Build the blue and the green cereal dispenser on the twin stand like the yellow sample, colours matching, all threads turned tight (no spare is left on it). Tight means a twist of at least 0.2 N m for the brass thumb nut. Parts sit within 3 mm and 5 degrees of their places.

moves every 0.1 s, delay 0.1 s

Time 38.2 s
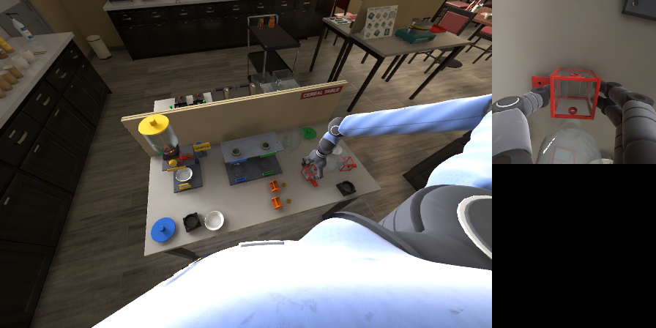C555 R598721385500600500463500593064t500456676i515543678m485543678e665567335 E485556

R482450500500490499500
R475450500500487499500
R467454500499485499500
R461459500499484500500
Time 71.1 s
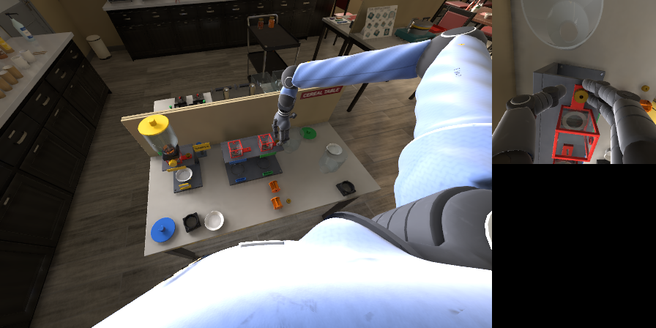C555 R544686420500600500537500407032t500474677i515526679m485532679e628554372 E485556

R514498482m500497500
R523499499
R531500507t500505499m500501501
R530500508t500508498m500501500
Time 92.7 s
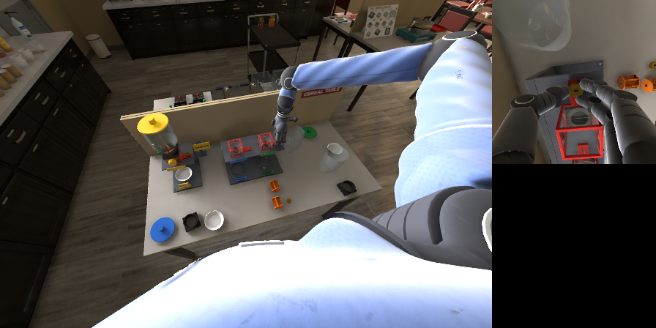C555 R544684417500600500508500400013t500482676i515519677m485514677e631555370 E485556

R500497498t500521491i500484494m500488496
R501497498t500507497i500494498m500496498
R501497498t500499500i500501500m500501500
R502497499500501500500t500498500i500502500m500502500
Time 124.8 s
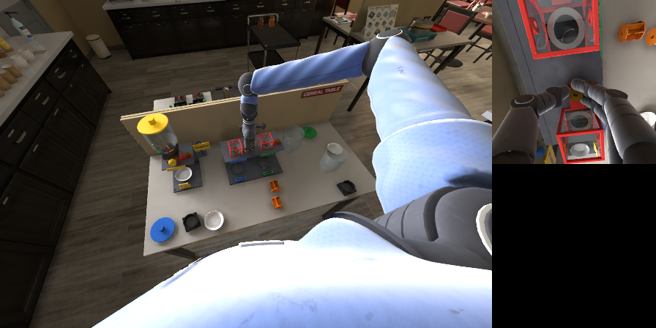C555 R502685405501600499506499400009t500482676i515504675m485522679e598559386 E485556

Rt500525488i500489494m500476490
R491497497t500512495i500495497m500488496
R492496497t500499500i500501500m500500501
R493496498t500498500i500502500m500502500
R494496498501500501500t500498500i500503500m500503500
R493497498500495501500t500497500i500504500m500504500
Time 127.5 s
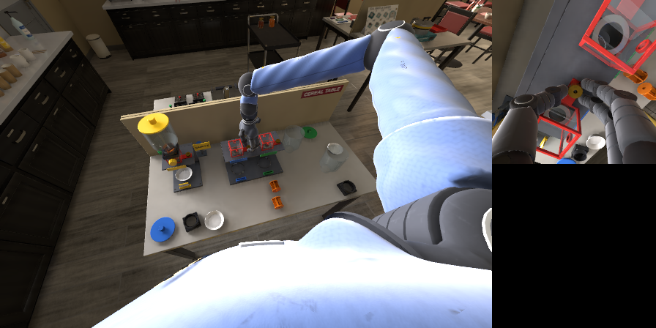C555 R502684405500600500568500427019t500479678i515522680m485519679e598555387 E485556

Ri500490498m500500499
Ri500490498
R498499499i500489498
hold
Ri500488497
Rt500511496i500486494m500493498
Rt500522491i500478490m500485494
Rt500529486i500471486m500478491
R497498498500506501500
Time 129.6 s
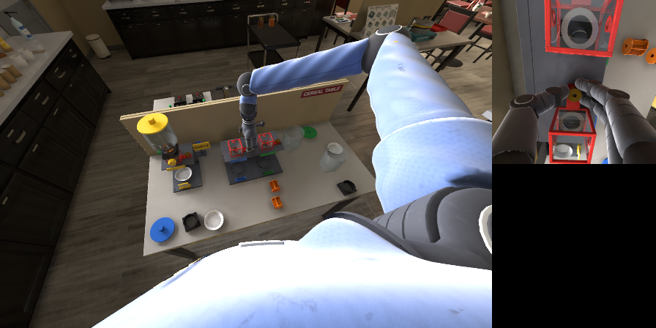C555 R502685405502600500527499404013t500481676i515511679m485520678e597557386 E485556

R490497497500505502500
R490497497501509502500
R489497497501511503500
R489497498500512503500
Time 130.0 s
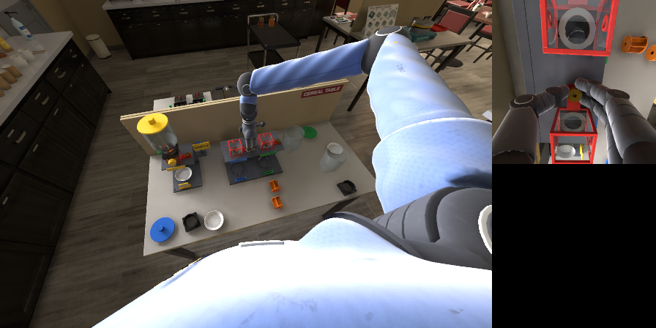C555 R503685405502600500522499402012t500481676i515511679m485520678e597558386 E485556

R489497498500512503500
R491498498501510502500t500527487i500486492
R491497498501506502500
hold
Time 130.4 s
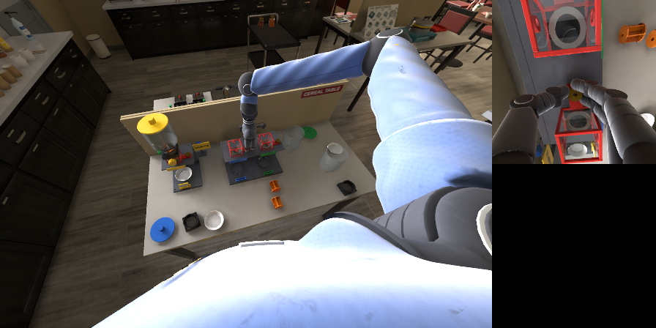C555 R502685405501600499508499400009t500481676i515504675m485521679e599559386 E485556

R490497498
hold
Rt500520491i500490495m500480493
R492497498t500507497i500497498m500493498
R493496498t500499500i500501500m500501500
Rt500498500i500502500m500502500
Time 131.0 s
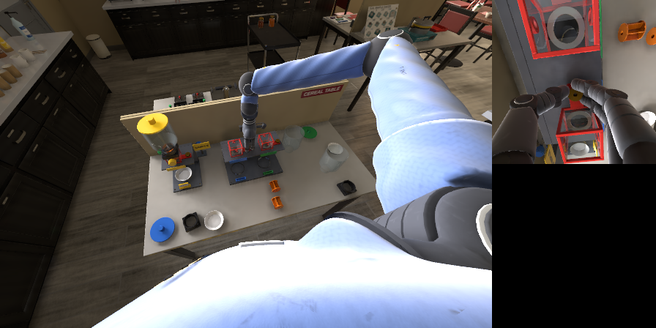C555 R502685405500600499506499400010t500480676i515504675m485522679e599559386 E485556

R494495498t500497500i500503500m500504500
R494487498500498501500t500496500i500504500m500504500
R495479497500495500500t500488500i500524501m500511499
R500476491501495500500t500480500i500537501m500517499
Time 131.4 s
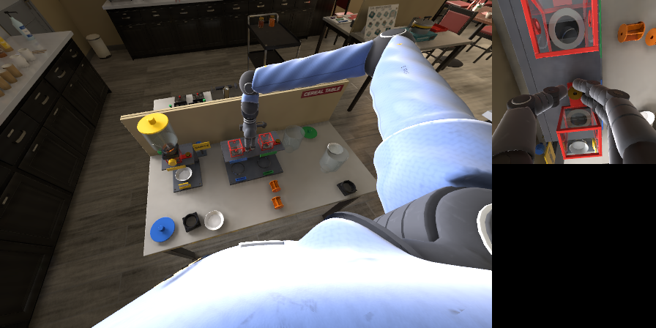C555 R502682405500600499508499400019t500476676i515508676m485526679e600559385 E485556

R509481482500496500500t500475500i500544500m500523499e514477496
R522487472500497500500t500479500i500529501m500520500
R530491463500497500500t500488500i500513501m500512500e530484487
R536499458499497500500e538496483
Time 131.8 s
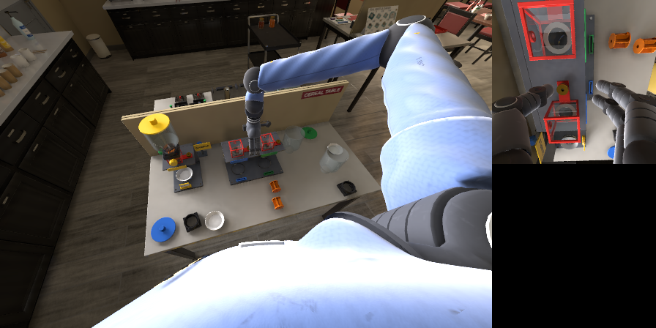C555 R511676394500600501515500401080t500448676i515552677m485550678e610550382 E485556

R535503459499497500500e537503482
R533514461499497500500e535510482
R529521466500496500500
R527531471499496499500e528527484
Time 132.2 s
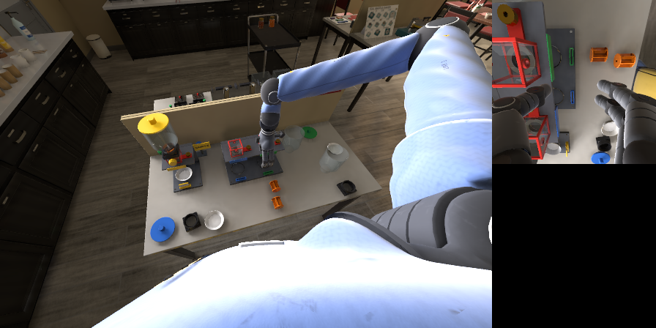C555 R523679381499600500519501402082t500448676i515552678m485551678e620550377 E485556

R526538475499496499500
R526543477500497500500
R526543479500497500500
R524542481500498500500
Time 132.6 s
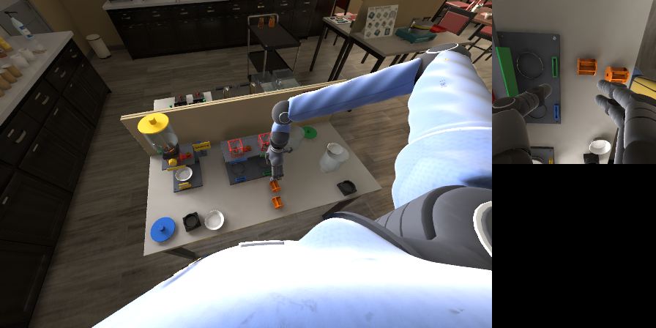C555 R535696370500600500524500403082t500447676i515552678m485551678e630562371 E485556

R520542483e515522486
R513534488
R506524494
R502513497
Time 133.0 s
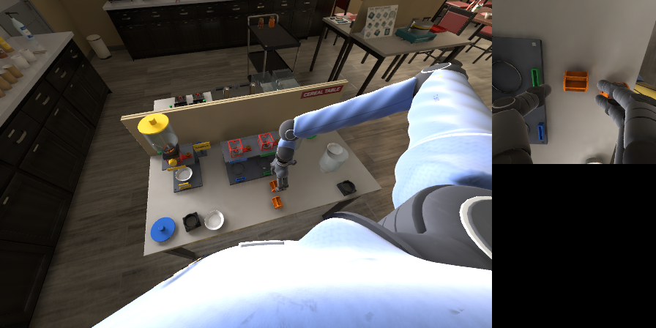C555 R542713365500600500526499403082t500447676i515552678m485551678e635572366 E485556

R500504499
hold
hold
R499499499500499500500
R499499499
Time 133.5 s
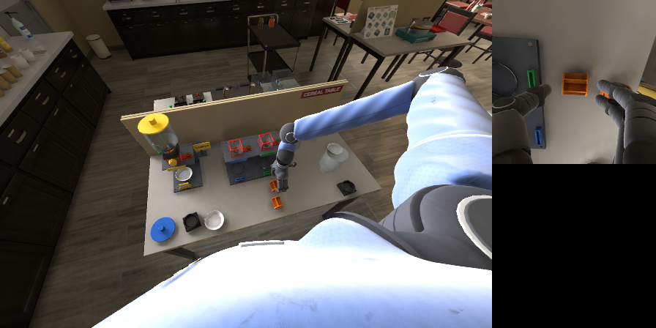C555 R542715365500600500526500403082t500447676i515552678m485551678e635574365 E485556

R499501498t500507500i500493500m500493500
R497508497t500512500i500488500m500488500
R496513496501500500500t500512500i500488500m500488500
R497514497t500512500i500488500m500488500
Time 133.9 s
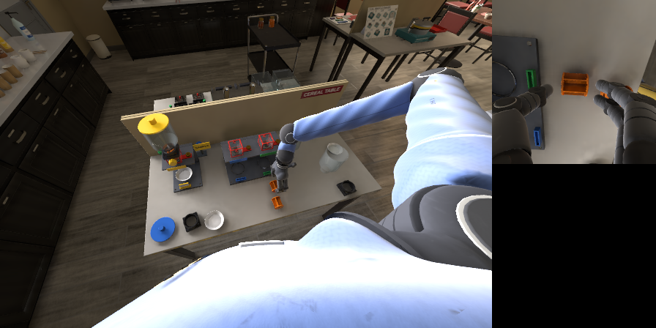C555 R542717364500600499526499404071t500453676i515546678m485546678e635575366 E485556

R498511498t500512500i500488500m500488500
R499506498t500502500i500498500m500498500
Rt500508498i500495499m500494498
Rt500516495i500489497m500488496
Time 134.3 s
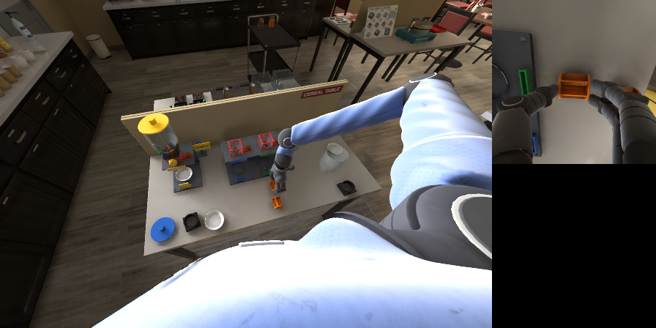C555 R541722364500600500526500404053t500462677i515537678m485537679e633579366 E485556

Rt500521494i500484496m500484496
hold
Rt500522494i500483496m500483496
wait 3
R499489499
R499478500e505487499
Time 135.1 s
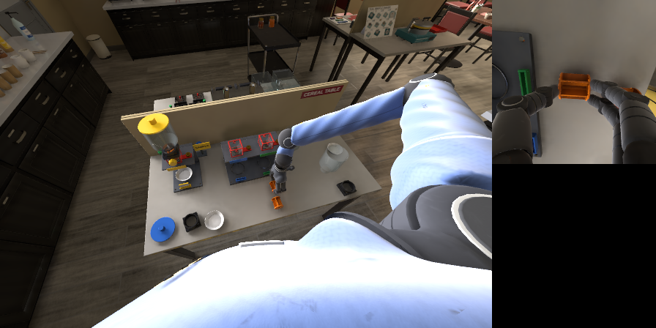C555 R541722364500600500526500404050t500464676i515536678m485536678e634578366 E485556

R499465501e507479499
R498456502e508474499
R496450507
R495449511
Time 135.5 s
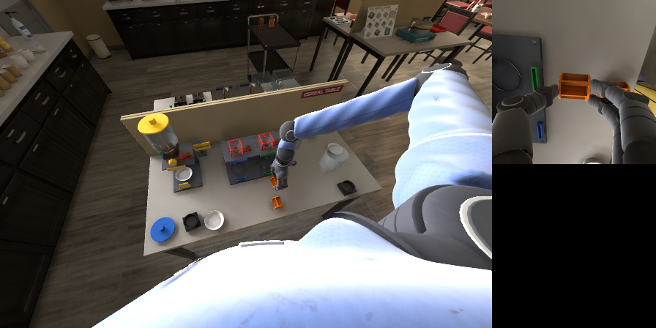C555 R541709364499600501526501404050t500464676i515536678m485536678e636570366 E485556

R494449515
R493450518e500473501
R492450521e499471502
R491451523
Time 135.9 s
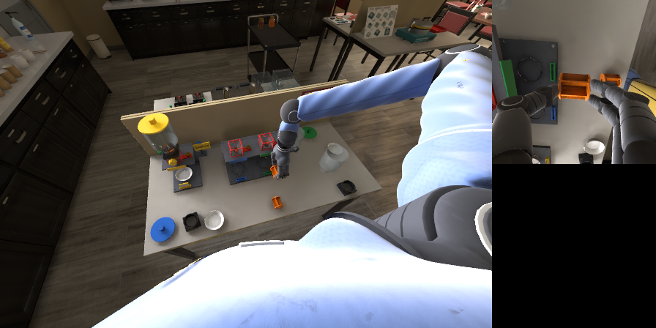C555 R539688371499600501526501404050t500464676i515536678m485536678e637559366 E485556

R492452524
R492453525e496474502
R491457529
R488463534
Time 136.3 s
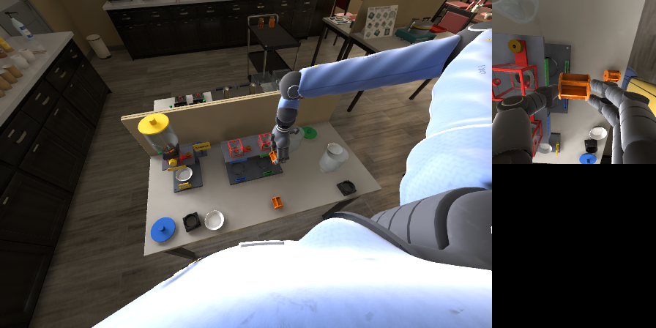C555 R536669381499600500526501404050t500464676i515536678m485536678e636548366 E485556

R486473540e482471510
R484481544e473459513
R484490545e471469514
R486498540
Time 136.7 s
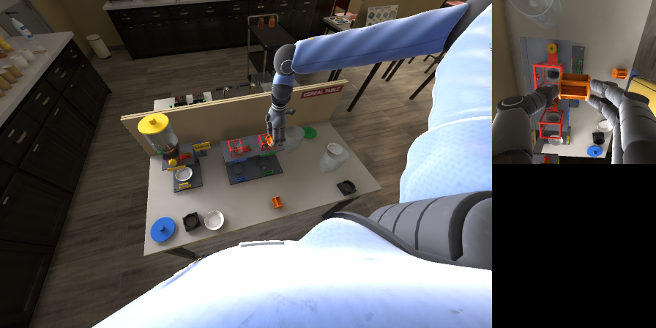C555 R530656401500600500526500404050t500464676i515536678m485536678e624531372 E485556

R491507527
R495510514
R498507504
R499502500
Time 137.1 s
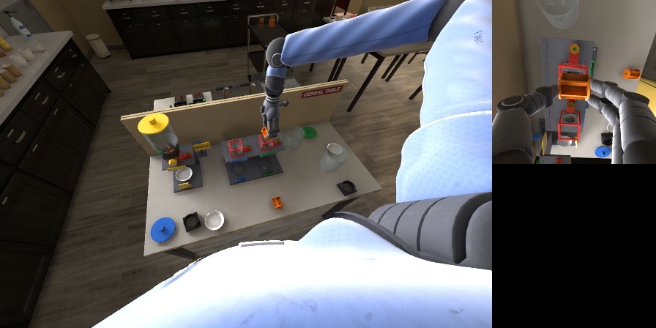C555 R527659411500600499526499404050t500464676i515536678m485536678e620532375 E485556

hold
hold
hold
R499504499
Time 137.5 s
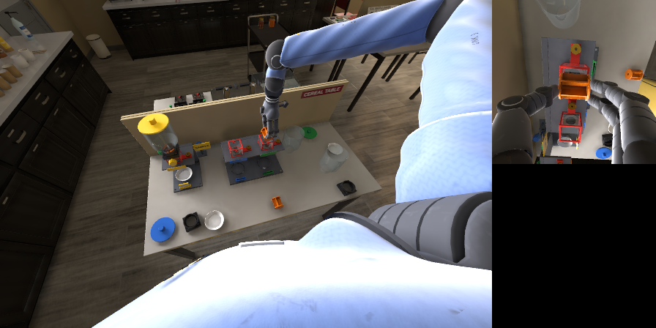C555 R527660412500600500526500404050t500464676i515536678m485536678e620533375 E485556

R499510499500501500500
R499515499
R499516499
R499516498
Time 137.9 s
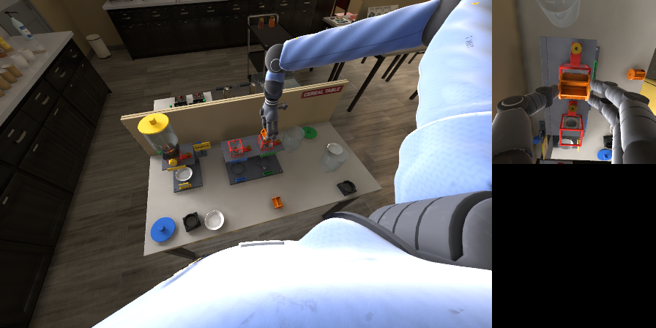C555 R527664412500600500526500403050t500464676i515536678m485536678e619536376 E485556

R499513499e498507502
R499507499
hold
R500499498
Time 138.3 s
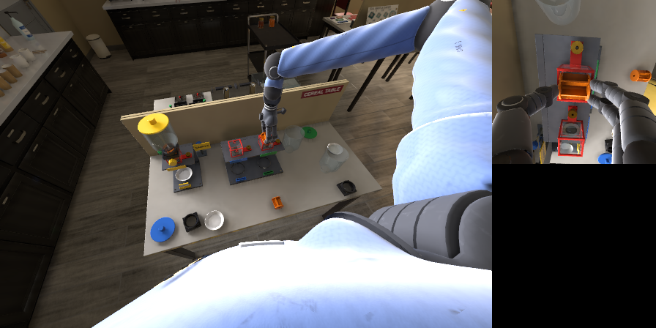C555 R526670412500600500526500403050t500464676i515536678m485536678e618538377 E485556

hold
hold
hold
R499498498t500511497i500491498m500491498
R499497498t500501500i500499500m500499500
